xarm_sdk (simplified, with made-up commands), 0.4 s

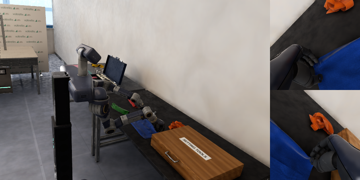R 610 -122 888, 9 0 -100, 99 7 9, 0, tips 16 43 123, 21 57 125, 5 55 124, -12 51 121, -28 53 109. L 634 131 867, 0 0 -100, -100 3 0, 32, tips 15 -23 125, 21 -70 126, 4 -71 125, -13 -71 122, -28 -73 109. Base. Camera -288 -1385 1799, 43 83 -35, 90 -43 8
right.set_servo_cartesian([610.5, -121.8, 887.8, 174.8, 0.4, 93.9])
right.set_gripper_position(0)
right.move_thumb(16.1, 42.6, 122.6)
right.move_index(21.4, 57.1, 125.2)
right.move_middle(4.5, 54.5, 124.3)
right.move_ring(-12.1, 51.3, 121.1)
right.move_little(-27.7, 53.0, 109.5)
left.set_servo_cartesian([634.3, 130.7, 866.6, -179.9, 0.1, -92.0])
left.set_gripper_position(287)
left.move_thumb(15.3, -23.2, 124.9)
left.move_index(21.4, -70.5, 125.5)
left.move_middle(3.7, -70.7, 125.4)
left.move_ring(-12.9, -70.7, 121.8)
left.move_little(-27.6, -72.5, 109.2)
base.move(0.0, 0.0, 0.0)

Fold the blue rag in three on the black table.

right.move_thumb(17.2, 56.0, 117.2)
right.move_index(20.4, 46.0, 121.1)
right.move_middle(4.7, 50.7, 122.4)
right.move_ring(-12.1, 51.3, 121.2)
right.move_little(-27.6, 53.0, 109.5)
left.set_servo_cartesian([633.6, 130.0, 862.7, -179.8, 0.1, -92.0])
left.move_thumb(15.3, -23.2, 123.9)
left.move_index(20.4, -70.4, 125.5)
left.move_middle(3.8, -70.8, 125.4)
left.move_ring(-12.8, -70.7, 121.8)
left.move_little(-28.1, -71.8, 109.4)
base.move(0.0, 0.2, 0.0)
